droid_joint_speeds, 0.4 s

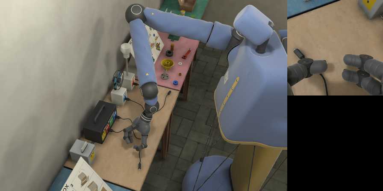R joints 101 16 -118 124 -47 -33 -122, 633 129 69, 39 35 -85, 66 -75 0, 26, tips 0 -25 159, 15 24 160, -15 24 160. Torso joints 688. Base. Camera 555 1101 1501, 1 -69 -73, -100 -2 0

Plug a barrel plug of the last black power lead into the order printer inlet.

[0.01, -0.07, 0.01, -0.09, 0.18, 0.38, -0.68, 0.83, 0.000, 0.000, 0.000, 0.000, 0.000, 0.000, 0.000, 0.000, 0.000, -0.004, 0.000, 0.000, 0.000]
